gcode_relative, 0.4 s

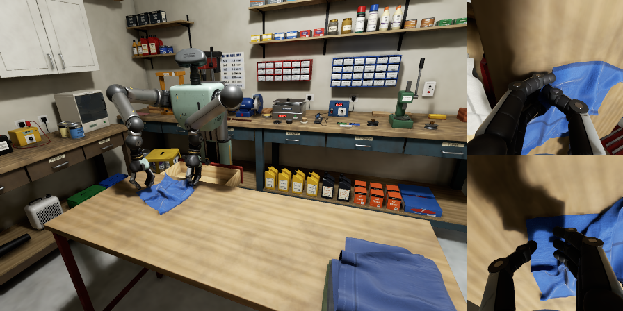R 557 -52 886, 0 0 -100, -92 40 0, 25, tips 0 -22 145, 23 21 146, 0 20 146, -23 21 146. L 426 152 868, 34 -1 -94, 94 0 34, 0, tips 0 4 145, 23 7 143, 0 -12 150, -23 5 143. Base. Camera 1350 852 1463, -84 -40 -37, -41 91 -5

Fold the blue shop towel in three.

T1 G91 G1 X1.6 Y2.3 Z-25.8 A0.0 B0.0 C0.0 S25.4
